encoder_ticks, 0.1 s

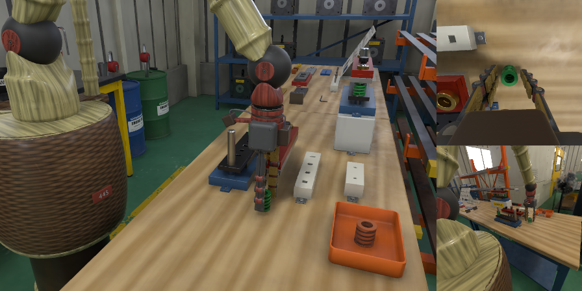R joints -12 26 32 88 -1 34 1, 599 116 33, 0 -1 -100, 20 -98 1, 50. Torso joints 258. Base. Camera 870 -489 430, -49 78 -39, 85 53 -1
1915,2344,2411,3049,2041,2434,2056,50,258,0,0,2048

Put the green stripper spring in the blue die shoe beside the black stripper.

1916,2346,2414,3050,2041,2427,2056,50,258,0,0,2048
